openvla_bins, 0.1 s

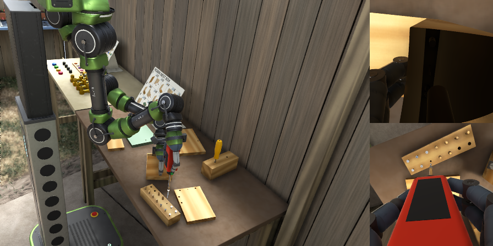R -52 158 1132, -11 86 49, -33 -50 80, 35, tips 0 -27 145, 12 25 146, -12 25 146. L -115 228 1399, -9 88 48, 8 48 -87, 11, tips 0 12 144, 12 -16 146, -12 -16 146. Base. Camera 1781, 11 -87 -48

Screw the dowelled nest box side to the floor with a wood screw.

128 128 128 128 128 128 40 128 128 128 128 128 128 128 128 128 128 127 128 128 128 128 0 128 128 128 128 128 128 128 128 128 128 128 128
